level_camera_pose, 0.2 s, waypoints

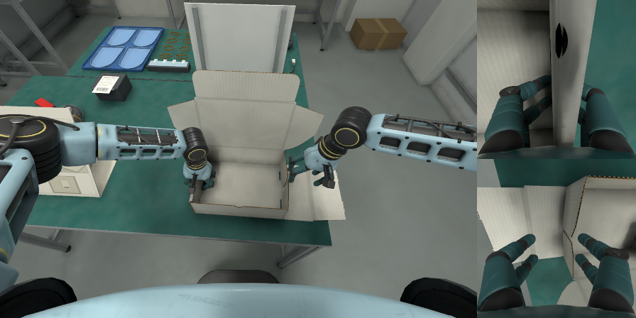R 194 539 292, -18 98 3, -98 -18 7, 62, tips 18 -38 131, 19 39 131, -19 39 131, -19 -39 131. L -134 643 321, -8 100 0, -99 -8 8, 7, tips 19 9 130, 19 -14 129, -19 -14 128, -19 9 129. Base. Head 0 57. Camera 660, 0 84 55, 100 0 0
R549635323482598503402482507062t500500500i500500500m500500500r500500500 L467661330492600500401492508007t500500500i500500500m500500500r500500500 B500500500 E500500

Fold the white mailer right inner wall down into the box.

R559636322463593503408462508062 L466662330491600500401491508004t500498499i500501500m500501500r500495498
